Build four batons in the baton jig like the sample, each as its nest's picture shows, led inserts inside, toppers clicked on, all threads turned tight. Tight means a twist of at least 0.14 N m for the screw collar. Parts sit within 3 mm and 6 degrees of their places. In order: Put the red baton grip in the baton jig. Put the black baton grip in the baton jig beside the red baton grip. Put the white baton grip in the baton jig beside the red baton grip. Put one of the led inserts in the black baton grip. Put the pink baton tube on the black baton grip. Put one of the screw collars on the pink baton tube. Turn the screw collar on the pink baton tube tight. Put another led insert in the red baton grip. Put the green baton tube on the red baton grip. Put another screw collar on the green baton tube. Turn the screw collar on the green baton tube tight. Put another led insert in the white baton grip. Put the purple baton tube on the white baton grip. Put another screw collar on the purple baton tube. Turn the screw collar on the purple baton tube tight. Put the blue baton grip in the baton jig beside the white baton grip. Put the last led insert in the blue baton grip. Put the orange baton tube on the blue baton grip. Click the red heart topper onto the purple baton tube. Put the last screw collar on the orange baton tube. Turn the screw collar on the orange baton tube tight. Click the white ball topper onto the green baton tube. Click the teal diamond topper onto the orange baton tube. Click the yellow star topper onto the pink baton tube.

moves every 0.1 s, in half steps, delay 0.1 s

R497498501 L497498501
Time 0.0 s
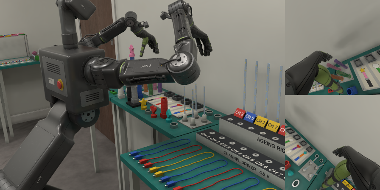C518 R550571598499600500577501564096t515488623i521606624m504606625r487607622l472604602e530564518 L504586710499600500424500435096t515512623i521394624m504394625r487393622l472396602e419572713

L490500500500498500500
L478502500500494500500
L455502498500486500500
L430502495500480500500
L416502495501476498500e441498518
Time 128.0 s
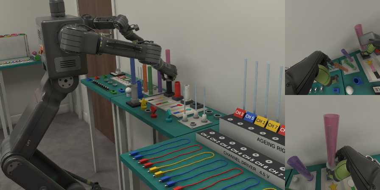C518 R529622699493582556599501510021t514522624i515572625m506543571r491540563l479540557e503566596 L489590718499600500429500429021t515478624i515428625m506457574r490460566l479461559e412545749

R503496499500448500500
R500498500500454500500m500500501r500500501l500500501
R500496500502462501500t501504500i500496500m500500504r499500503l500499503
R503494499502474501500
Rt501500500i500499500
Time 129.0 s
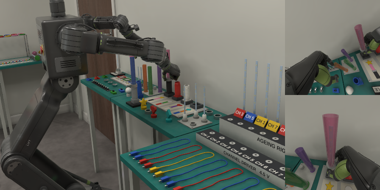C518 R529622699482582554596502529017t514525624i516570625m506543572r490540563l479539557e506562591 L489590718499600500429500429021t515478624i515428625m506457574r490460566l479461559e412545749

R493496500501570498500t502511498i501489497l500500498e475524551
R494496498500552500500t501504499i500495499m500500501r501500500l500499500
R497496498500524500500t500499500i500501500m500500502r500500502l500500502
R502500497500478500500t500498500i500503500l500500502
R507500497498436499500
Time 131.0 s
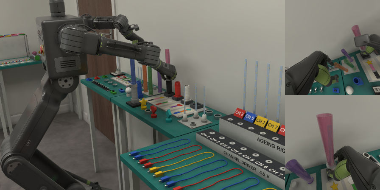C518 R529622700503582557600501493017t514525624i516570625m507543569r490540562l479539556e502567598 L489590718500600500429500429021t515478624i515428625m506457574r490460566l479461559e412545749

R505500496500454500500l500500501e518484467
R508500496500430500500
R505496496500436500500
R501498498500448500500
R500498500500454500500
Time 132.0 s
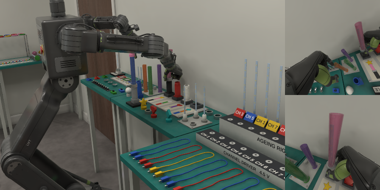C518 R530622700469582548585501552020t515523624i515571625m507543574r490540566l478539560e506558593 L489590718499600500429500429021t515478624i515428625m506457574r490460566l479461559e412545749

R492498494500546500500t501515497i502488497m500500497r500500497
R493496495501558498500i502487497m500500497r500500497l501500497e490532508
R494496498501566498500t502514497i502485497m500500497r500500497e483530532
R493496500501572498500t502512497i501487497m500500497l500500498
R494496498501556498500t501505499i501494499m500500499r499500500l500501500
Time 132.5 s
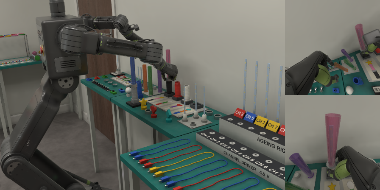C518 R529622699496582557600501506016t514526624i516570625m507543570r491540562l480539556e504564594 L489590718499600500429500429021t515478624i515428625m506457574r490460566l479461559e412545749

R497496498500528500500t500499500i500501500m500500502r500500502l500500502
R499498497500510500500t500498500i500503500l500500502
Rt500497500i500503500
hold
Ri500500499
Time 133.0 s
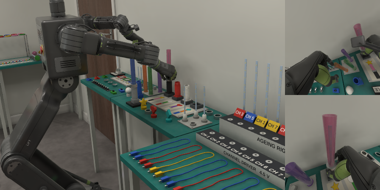C518 R529622699508582557599500486021t514522624i515573625m507543571r491540564l479540558e501567600 L489590718499600500429500429021t515478624i515428625m506457574r490460566l479461559e412545749

Ri500499500
Rt501498500i499500500m500500501
Ri500501500m500500502r500500501l500499501
Ri500501500r500500502
R501498496500486500500m500500502l500500501
R505500496499450502500l500500501e522480462
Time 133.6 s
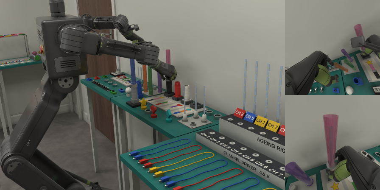C518 R529622700508582557599500486023t514520624i515574625m507543573r491540565l479539559e501567600 L489590718500600500429500429021t515478624i515428625m506457574r490460566l479461559e412545749

R508500496499428502500
R506496495500436500500
R502496497503450499500e512470486
R502496501502456501500
R502496501500460500500t501504500i500496500e503472509
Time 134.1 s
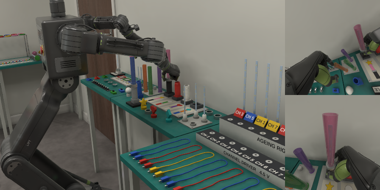C518 R529623699479582553594501535024t514520624i515574625m507543574r491540566l479539560e506561592 L489590718500600500429500429021t515478624i515428625m506457574r490460566l479461559e412545749

R501494498501472498500
R499496497t501504500i500496500
R498498496500508500500t500502500
R493500495499526502500t501507499i501493499m500500498r499500498l500500498e496526495
R492500494500544500500t501512497i501488497m500500497r500500497l501500497e493540493
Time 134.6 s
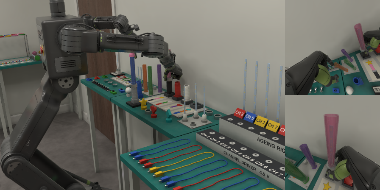C518 R530622699470582549586501551019t515523624i515571625m507543574r491540566l479539560e506557593 L489590718499600500429500429021t515478624i515428625m506457574r490460566l479461559e412545749

R493498495501558498500t501513497i501487497m500500497r500500497
R495496497501566498500t501513497i501486496m500500497r500500497l501501497
R492496497500572500500i501487497l500500498e476528549
R492496497500558500500t501506499i501494499m500500499r500500499l500500499
R496496499501530498500t501500500i500501500m500500502r500500502l500500502
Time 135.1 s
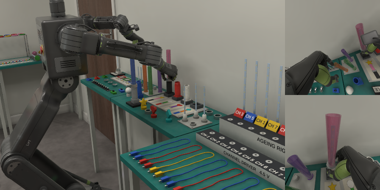C518 R529622699499582557600501500017t514525624i515570625m507543570r490540562l479539555e503567596 L489590718499600500429500429021t515478624i515428625m506457574r490460566l479461559e412545749

R501498498500488500500t501498500i501503500m500500502r500500502l500500502
R505500496499442502500t501497500i500503500e522478457
R508498496500428500500i500501500
R507496497501440498500t500499500
R500498500500452500500t500499500
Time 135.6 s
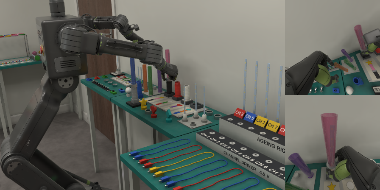C518 R529623699491582556599501514021t515522624i515573625m507543571r490540563l479539557e504565593 L489590718500600500429500429021t515478624i515428625m506457574r490460566l479461559e412545749

R500496500500456500500m500500501r500500501l500500501
R503494499502462501500t500504500i500496500m499500503r500500503l500500502
R504494498502476501500
R499496497500494500500t500500501i500498500
R493498495498516499500t500503499i500496499m500501500r500501500
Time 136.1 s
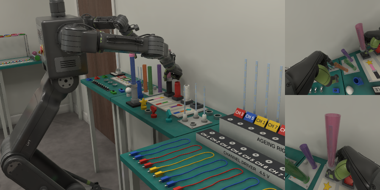C518 R530622699468582548585501553019t515523624i515572625m506543574r490540566l478539559e506558592 L489590718500600500429500429021t515478624i515428625m506457574r490460566l479461559e412545749

R492500494500534500500t501509498i501490498m500500497r500500497l501500498
R493498495500550500500t501514497i501487497
R493498495501562498500m500500497r500500497l501501497
R492496497501568498500t501513497i501487497m500500497r500500497e480532535
R493496500501568498500t501510498i501490498r500500498l500500499e476518552
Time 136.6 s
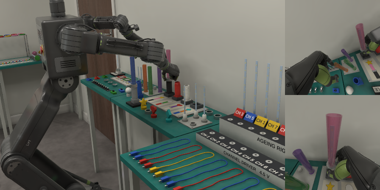C518 R529622699487582555598501521017t515525624i515570625m506543571r490540563l479540557e505564592 L489590718500600500429500429021t515478624i515428625m506457574r490460566l479461559e412545749

R496496499501548498500t501503499i501497499m500500501r500500501l500499501
R497498498500516500500t500499500i500501500
R502500497499468502500t500497500i500503500m500500502
R508500496499432502500
R508498496500432500500e520472460
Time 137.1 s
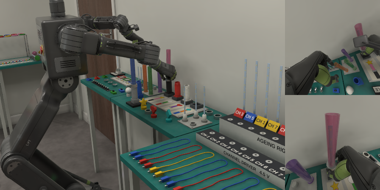C518 R529622700504582557600501492019t514524624i515572625m506543571r491540563l479539557e502566597 L489590718500600500429500429021t515478624i515428625m506457574r490460566l479461559e412545749

R504496498501446498500e514466483
R500496500500454500500t500499500
R500498500500456500500t501503500i500497500m500500503r500500503l500500503
R503494499503468499500i500496500
R502494497503484499500
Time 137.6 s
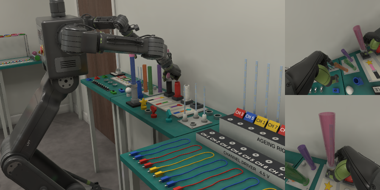C518 R529623699472582549588501548021t514522624i515573625m506543572r491540564l479539558e506558592 L489590718500600500429500429021t515478624i515428625m506457574r490460566l479461559e412545749

R498498496500504500500i500498500e498508499
R493498495499522502500t501507499i501493499m500501499r499500498l500500498e497526493
R491498496499540502500t501509498i501491498m500500497r500500497e493540493
R493498495500556500500m500500497r500500497l501500497e488542504
R495496497501566498500t501509498i501490498m500500497r500500497l501501497e482538522
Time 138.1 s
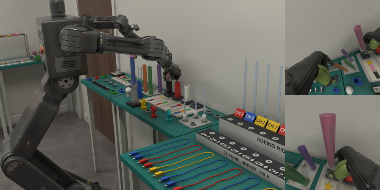C518 R529623699476582552592502540018t515525624i516571625m506543572r490540564l479539558e506561591 L489590718499600500429500429021t515478624i515428625m506457574r490460566l479461559e412545749

R492496497501570498500t502510498i501489498m500500497r500500497
R492496497501562498500t501506499i500494499m500500499r500500499
R496496499501536498500t500501500i500499500m500500501r500500502l500499501
R498498499500498500500t500498500i500502500m500500502r500500502
R504500498497452501500t500497500i500502500e520476465
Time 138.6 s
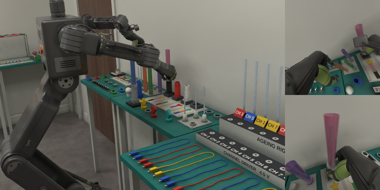C518 R529622699506582557599501488018t514524624i515571625m506543569r490540562l479540556e501569599 L489590718500600500429500429021t515478624i515428625m506457574r490460566l479461559e412545749

R508498496499428502500l500500501
R508496496500436500500i500501500
R501496498501448498500
R500498500500454500500t501499500m500500501r500500501l500500501
R503496499502462501500t501500501i500499500m500500504r500500503l500500502
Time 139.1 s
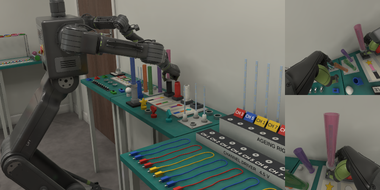C518 R529623699479582553593501536022t514521624i515573625m506543571r490540563l479539557e505563591 L489590718499600500429500429021t515478624i515428625m506457574r490460566l479461559e412545749

R503494499503474499500t501505500i500494499m500500502r500500502
R499496497500492500500t501504500i500495500m500500502r500500502
R495498497500514500500t500505499i500495499r499500500
R492498494500532500500t501509498i501491498m500500498r500500498l501500498
R492498494500548500500t501514497i501487497m500500497r500500497e493526503
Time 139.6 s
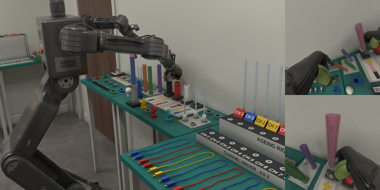C518 R530622699471582549587501550019t515523624i515571625m506543574r490540566l478539559e506559592 L489590718499600500429500429021t515478624i515428625m506457574r490460566l479461559e412545749

R493498495500560500500m500500497r500500497l501501497e487532515
R494498498501568498500t502513497i501486497m500500497r500500497e480532535
R491498499501570498500t502510498i501489498l500500498
R494496498500550500500t501504499i501496499m500500501r500500501l500499500
R497496498500524500500t500499500i500501500l500500501
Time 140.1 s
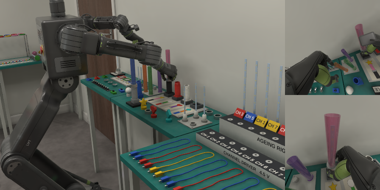C518 R529622699501582557600501497017t514525624i515570625m506543569r490540562l479540556e502567597 L489590718499600500429500429021t515478624i515428625m506457574r490460566l479461559e412545749

R498498496500508500500t500497500i500503500l500500502
hold
hold
R498498499
Rt501498500i500501500m500500502r500500502l500500501
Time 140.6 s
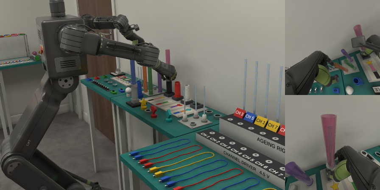C518 R529622699507582557599501486021t513522624i515573625m506543571r490540563l479539557e501568600 L489590718499600500429500429021t515478624i515428625m506457574r490460566l479461559e412545749

hold
Rm500500502l500500502
Rr500500501
Rm500501501
hold
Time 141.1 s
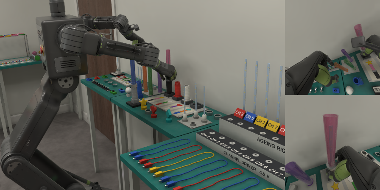C518 R529622699507582557599501486024t514520624i515574625m506543573r490540565l478539559e501568600 L489590718500600500429500429021t515478624i515428625m506457574r490460566l479461559e412545749

hold
R502498497500474500500
R505500496499436502500e526476452
R509498494500428500500
R508494496503442499500
R501496498502452501500
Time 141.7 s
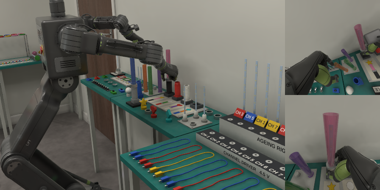C518 R529623699490582556599501515024t514520624i515574625m506544574r490540566l478539559e505565593 L489590718500600500429500429021t515478624i515428625m506457574r490460566l479461559e412545749

R500496500500454500500i500499500
R503494499500464500500t501504500i500495500
R503494499501480498500
R498498496500500500500i500496500
R493500495500520500500t500500501
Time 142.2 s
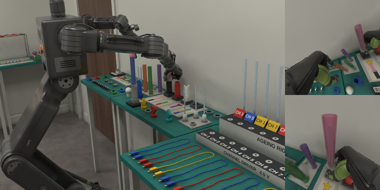C518 R530622699469582548585501553021t515521624i515572625m506544574r490540566l478539559e506558592 L489590718500600500429500429021t515478624i515428625m506457574r490460566l479461559e412545749

R492500494500538500500t501505499i501493498m500500499r500501499l501500499
R493498495500552500500t501511498i502488497m500500497r500500497l501500497e491532506
R495496497500562500500t501513497i501487497e485532521
R492496497501570498500t501514497i501487497m500500497r500500497l500500497
R491496499501566498500t501509498i501492498r500500499l500500499e476522549
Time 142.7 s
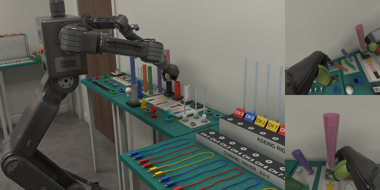C518 R529623699488582556598501519018t514523624i516569625m506544571r490540563l479539557e505564593 L489590718500600500429500429021t515478624i515428625m506457574r490460566l479461559e412545749

R493496500500542500500t501502500i501498500m500500501r500500501l500500501
R498496499500506500500t501498500i501502500
R505498496500460500500t501497500i500502500
R508500496500430500500e524476451
R508498496500434500500i500501500
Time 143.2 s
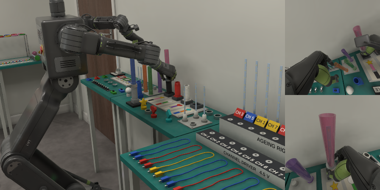C518 R529623699499582557600501501021t515521624i516571625m506544572r491540563l479539557e503566596 L489590718500600500429500429021t515478624i515428625m506457574r490460566l479461559e412545749

R503496499500448500500
R500498500500454500500m500500501r500500501
R500496500502458501500t500504500i499497500m500500503r500500503l500500502
R501494498502472501500
R501494498501486498500i499497500
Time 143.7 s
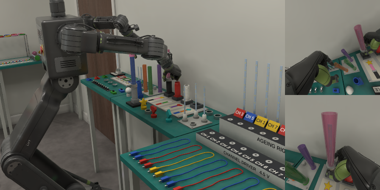C518 R529623699473582550589501546022t515521624i516572625m506544572r491540564l479539557e506558592 L489590718500600500429500429021t515478624i515428625m506457574r490460566l479461559e412545749

R498498496500506500500t500503500i500496499m500500499r500501500
R493498495500528500500t501509499i502490498m500500497r500500497l500500498
R491498496500546500500t501513497i502486496
R493498495500558500500i502487497m500500497r500500497l501500497e489536509
R493496495501566498500t502514497i501486497m500500497r500500497e483532527
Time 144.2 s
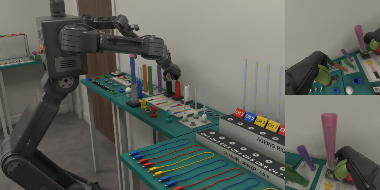C518 R529623699478582552593501537018t514524624i516569625m507544572r491540564l478540558e506560592 L489590718499600500429500429021t515478624i515428625m506457574r490460566l479461559e412545749

R491496499501570498500t502513497i501487497e477528547
R493496500501556498500t501506499i501494499m500500499r500500499e477520547
R497496498500532500500t500499500i501500500m500500502r500500502l499500501
R502498497500488500500t500497500i500502500
R505500496499442502500i500503500l500500501e522480457
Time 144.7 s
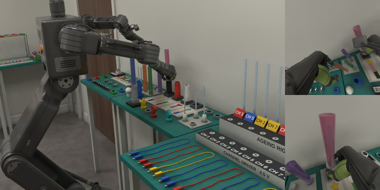C518 R529622699506582557599501489018t514524624i516570625m507544569r491540562l479540556e501566600 L489590718499600500429500429021t515478624i515428625m506457574r490460566l479461559e412545749

R508498496500428500500
R505496496500442500500t500499500
R501498498500452500500m500500501l500500501
R500498500500456500500t501498500m500500502r500500501l500500502
R503496499502462501500t501501500i499499500m500500503r499500503l500500503
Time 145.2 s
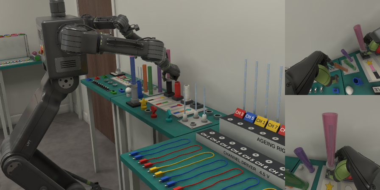C518 R529623699478582552593501537023t514521624i516573625m507544571r491540563l479539557e506561592 L489590718499600500429500429021t515478624i515428625m506457574r490460566l479461559e412545749

R503494499503476499500t501506499i500494499m500500501r499500501l500500501
R499496497501494498500t500504500i499496500m500500501r500500501l500500501
R493500495500512500500t500500501i500499500
R492500494499532502500t501505500i501494499m500500499r500501500l501500499
R493500495500550500500t501511498i501488497m500500497r500500497l501500497
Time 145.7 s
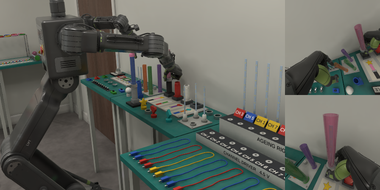C518 R530622699471582549587501550020t515522624i515571626m507544574r490540566l478539560e506557592 L489590718499600500429500429021t515478624i515428625m506457574r490460566l479461559e412545749

R495496497501560498500t501513497i501487497
R494494498501568498500m500500497r500500497l501500497
R492496497500570500500t501511498l500500498
R494496498500550500500t501504499i501496499m499500500r500501500l500500501
Rt500499500i500501500m500500502r500500502
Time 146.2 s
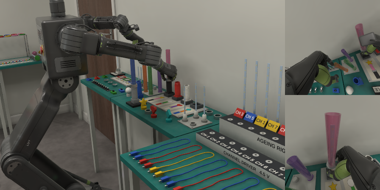C518 R529623699501582557600501497017t514524624i515569625m507544570r490540562l479540556e502568597 L489590718499600500429500429021t515478624i515428625m506457574r490460566l479461559e412545749

R502498497500474500500t501497500i500503500e512484479
R507500497500434500500t501497500i500503500
R508498496500430500500
R504496498500442500500
R500496500500452500500t500499500m500500501r500500501l500500501e511464495
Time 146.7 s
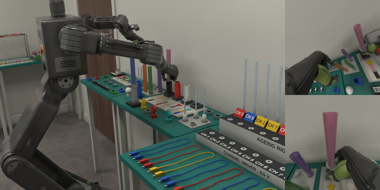C518 R529623699486582555597501523023t515521624i515573625m507544572r490540564l479539557e504565592 L489590718499600500429500429021t515478624i515428625m506457574r490460566l479461559e412545749

R500496500502456501500t500504500i499497500m499500503r500500502l500500502
R503494499503468499500t500505500i499496500
R504494498501482498500i500496500
R498498496500502500500
R493498495500522500500t501508498i502491498m500500497r500501498l500500498
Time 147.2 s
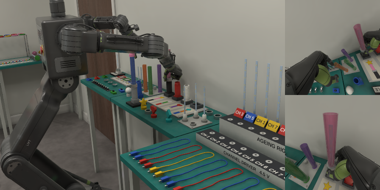C518 R530623699469582548584501554019t515524624i515572625m506543574r490540566l479539559e506557593 L489590718500600500429500429021t515478624i515428625m506457574r490460566l479461559e412545749

R492498494500542500500t501513497i502486497r500500497
R493498495500556500500m500500497l501500497
R495496497501564498500t502513497i501486497m500500497r500500497e484536523
R492496497501570498500m500500497r500500497l501501498
R491496499501562498500t501507499i500493499m500500499r500500499l500500499
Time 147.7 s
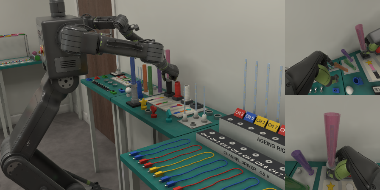C518 R529623699490582556599501517017t514525624i516570625m506544570r491540562l479539556e504564593 L489590718500600500429500429021t515478624i515428625m506457574r490460566l479461559e412545749

R496496499500538500500t500501500i500499500m500500502r500500502l500500501
R498498499500516500500t500498500i501502500r500500502
Rt501497500i501503500l500500501
Rt500498500
hold
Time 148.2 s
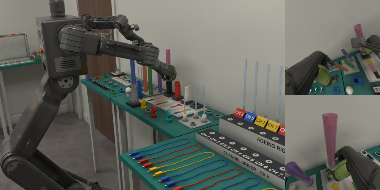C518 R529623699508582557599501486020t514523624i516572626m506544571r491540563l479540557e501568600 L489590718499600500429500429021t515478624i515428625m506457574r490460566l479461559e412545749

Rt500498500i499501500m500500501r500500501l500500501
Rm500500502r500500502l500500502
Rm500500503
Rt501499500r499500502
Rl500500501
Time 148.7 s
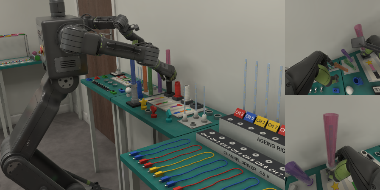C518 R529623699508582557599500486023t514521624i515574626m506543572r491540564l479540558e501568600 L489590718500600500429500429021t515478624i515428625m506457574r490460566l479461559e412545749

R501496496500492500500
R505498496499458502500t500499500e518482467
R508500496499430502500
R508496496502432501500e522468462
R504498498503446499500e514468483
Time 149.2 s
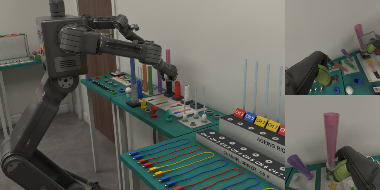C518 R529623699491583556599501513024t515520624i515574626m506543574r490540566l478540559e504565594 L489590718500600500429500429021t515478624i515428625m506457574r490460566l479461559e412545749

R503496499501454498500
R500496500500458500500t500504500i500495500e504472505
R503494499500470500500t500505500i500494500
R501496498500484500500
R498498496500506500500t500501500i500497499
